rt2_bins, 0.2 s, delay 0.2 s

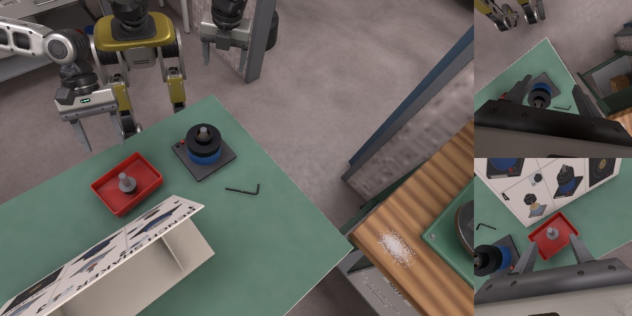R 550 -87 165, 57 6 -82, 9 -100 0, 62. L 401 230 218, 0 0 -100, 41 91 0, 80. Camera 947 69 741, -45 20 -87, 26 96 9

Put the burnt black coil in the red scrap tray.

0 127 128 128 128 128 128 112 128 128 128 128 128 128 69
